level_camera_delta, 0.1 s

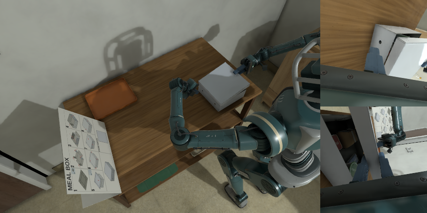R 361 947 824, -84 16 -52, -13 -99 -10, 24. L 135 1003 750, 56 76 32, 65 -65 40, 0. Base. Camera 1075, -6 83 55, 100 8 0

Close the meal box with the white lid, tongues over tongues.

R500500501500500500495 L500500500 B500500500
